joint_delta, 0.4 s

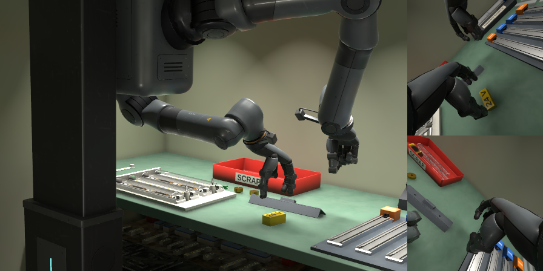R joints 76 93 -125 119 1 -21 101, 486 -314 991, -1 0 -100, 98 18 -1, 19, tips 17 22 107, 26 71 109, 6 44 74, -13 40 67. L joints 37 -1 -87 89 -1 -89 91, 358 -212 947, -1 -1 -100, -99 15 1, 71, tips 17 -3 123, 27 -90 125, 6 -90 124, -13 -40 66. Torso joints 826. Base. Camera -890 -1035 1331, 75 64 -16, 65 -76 2

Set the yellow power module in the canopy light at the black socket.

R499499500499500500500500t500500500i500500500m500500499r500500500 L521497446438520554564507t500503500i500496500m500496500r500500500 B500500500
